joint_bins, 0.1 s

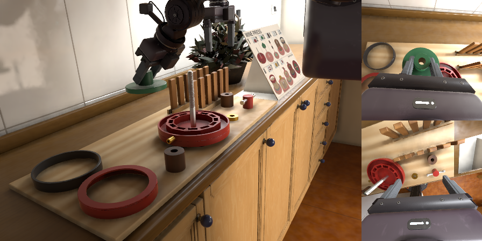R joints 137 46 -130 106 -78 28 -28, 471 -258 244, 0 0 -100, -17 -99 0, 110. L joints 109 34 -106 123 -71 -35 -8, 520 77 209, 70 -7 -71, -9 -100 1, 39. Torso joints 818. Base. Camera 12 644 360, 55 -76 -35, -83 -56 -7

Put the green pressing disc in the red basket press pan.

128 128 128 128 128 128 128 255 144 111 125 129 126 141 148 71 128 128 128 128
